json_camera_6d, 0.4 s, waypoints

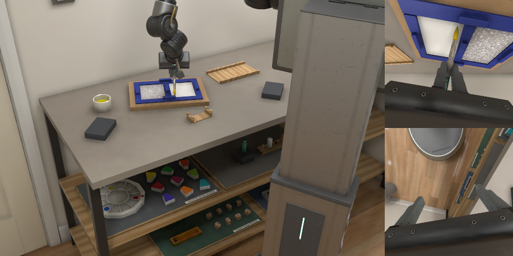R 497 -121 1492, 0 84 55, -88 -26 40, 110. L -70 -209 1709, -3 39 92, -100 3 -5, 12. Base. Camera 1661, 0 -84 -55
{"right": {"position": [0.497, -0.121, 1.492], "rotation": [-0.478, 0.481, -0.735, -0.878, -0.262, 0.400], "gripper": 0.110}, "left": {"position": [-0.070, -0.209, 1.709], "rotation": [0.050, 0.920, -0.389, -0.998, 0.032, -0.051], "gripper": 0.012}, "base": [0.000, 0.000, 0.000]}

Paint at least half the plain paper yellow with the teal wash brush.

{"right": {"position": [0.497, -0.121, 1.492], "rotation": [-0.478, 0.482, -0.735, -0.878, -0.262, 0.400], "gripper": 0.110}, "left": {"position": [-0.070, -0.207, 1.710], "rotation": [0.049, 0.920, -0.389, -0.998, 0.032, -0.051], "gripper": 0.000}, "base": [0.000, 0.000, 0.000]}
